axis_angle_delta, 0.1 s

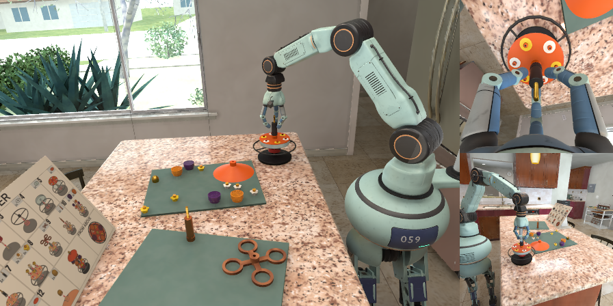R -413 -397 1078, -1 -1 -100, -72 -70 1, 32, tips 0 -24 147, 21 12 147, -21 12 147. Base. Camera 962 -527 1590, -91 -4 -42, -2 100 -6

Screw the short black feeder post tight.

position: 0.0 0.0 0.0; rotation: 0.01 0.00 1.00 26.0; gripper: 3.2; thumb: 0.0 0.0 0.0; index: 0.0 0.0 0.0; middle: 0.0 0.0 0.0
